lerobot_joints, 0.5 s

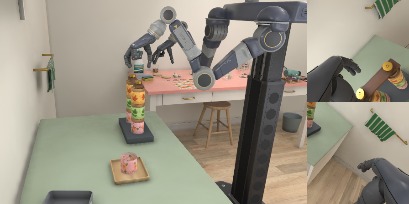R joints 90 33 -31 124 55 -115 -19, 307 -417 1058, 0 0 -100, 100 0 0, 96, tips 15 -12 123, 23 106 124, 6 106 125, -10 40 66, -22 39 60. L joints -21 58 0 85 -5 -106 5, 569 19 1130, 0 0 -100, -97 23 0, 66, tips 15 -6 125, 24 -85 126, 6 -88 125, -10 -40 66, -21 -39 60. Torso joints 643. Base. Camera 838 1118 1344, -28 -91 -32, -96 28 3
{"right_j1.pos": 90.0, "right_j2.pos": 32.7, "right_j3.pos": -30.7, "right_j4.pos": 123.7, "right_j5.pos": 54.7, "right_j6.pos": -115.3, "right_j7.pos": -19.4, "right_grip.pos": 100, "right_thumb_x.pos": 15.0, "right_thumb_y.pos": -12.3, "right_thumb_z.pos": 123.0, "right_index_x.pos": 23.2, "right_index_y.pos": 105.5, "right_index_z.pos": 124.3, "right_middle_x.pos": 6.1, "right_middle_y.pos": 106.3, "right_middle_z.pos": 125.3, "right_ring_x.pos": -9.8, "right_ring_y.pos": 40.2, "right_ring_z.pos": 66.2, "right_little_x.pos": -21.5, "right_little_y.pos": 39.2, "right_little_z.pos": 59.8, "left_j1.pos": -21.3, "left_j2.pos": 57.7, "left_j3.pos": -0.3, "left_j4.pos": 85.5, "left_j5.pos": -5.0, "left_j6.pos": -106.2, "left_j7.pos": 5.2, "left_grip.pos": 68, "left_thumb_x.pos": 15.3, "left_thumb_y.pos": -5.7, "left_thumb_z.pos": 124.6, "left_index_x.pos": 24.0, "left_index_y.pos": -84.8, "left_index_z.pos": 125.7, "left_middle_x.pos": 5.9, "left_middle_y.pos": -87.8, "left_middle_z.pos": 125.4, "left_ring_x.pos": -9.8, "left_ring_y.pos": -40.1, "left_ring_z.pos": 66.2, "left_little_x.pos": -21.5, "left_little_y.pos": -39.0, "left_little_z.pos": 59.8, "t1.pos": 642.6, "forward.pos": 0.0, "left.pos": 0.0, "turn_left.pos": 0.0}

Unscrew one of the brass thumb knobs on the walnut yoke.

{"right_j1.pos": 90.1, "right_j2.pos": 32.7, "right_j3.pos": -30.6, "right_j4.pos": 123.6, "right_j5.pos": 54.7, "right_j6.pos": -115.2, "right_j7.pos": -19.6, "right_grip.pos": 100, "right_thumb_x.pos": 14.9, "right_thumb_y.pos": -12.0, "right_thumb_z.pos": 123.1, "right_index_x.pos": 23.1, "right_index_y.pos": 105.6, "right_index_z.pos": 124.3, "right_middle_x.pos": 5.9, "right_middle_y.pos": 106.3, "right_middle_z.pos": 125.3, "right_ring_x.pos": -9.8, "right_ring_y.pos": 40.2, "right_ring_z.pos": 66.0, "right_little_x.pos": -21.3, "right_little_y.pos": 39.2, "right_little_z.pos": 59.7, "left_j1.pos": -15.3, "left_j2.pos": 55.3, "left_j3.pos": 2.6, "left_j4.pos": 85.4, "left_j5.pos": 2.5, "left_j6.pos": -103.7, "left_j7.pos": -6.4, "left_grip.pos": 46, "left_thumb_x.pos": 15.2, "left_thumb_y.pos": -15.4, "left_thumb_z.pos": 124.6, "left_index_x.pos": 23.7, "left_index_y.pos": -75.6, "left_index_z.pos": 125.7, "left_middle_x.pos": 5.8, "left_middle_y.pos": -75.8, "left_middle_z.pos": 125.4, "left_ring_x.pos": -9.8, "left_ring_y.pos": -40.1, "left_ring_z.pos": 66.0, "left_little_x.pos": -21.3, "left_little_y.pos": -39.0, "left_little_z.pos": 59.8, "t1.pos": 642.7, "forward.pos": 0.0, "left.pos": 0.0, "turn_left.pos": 0.0}
